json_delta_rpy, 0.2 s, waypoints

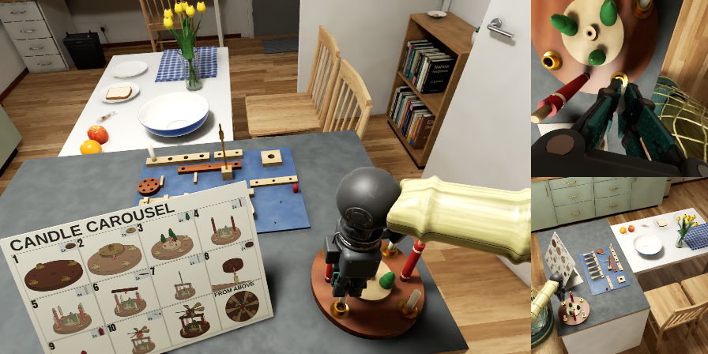R 455 -367 130, -1 0 -100, -100 8 1, 8. Base. Camera 158 -214 698, 73 -3 -69, -8 -100 -4

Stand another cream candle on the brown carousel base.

{"arm": {"position": {"x": -0.2, "y": 0.0, "z": -15.2}, "rotation": {"roll": 0.1, "pitch": -0.2, "yaw": 0.0}, "grip": 0.06}, "base": {"forward": -0.1, "left": 0.0, "turn_left": 0.0}}
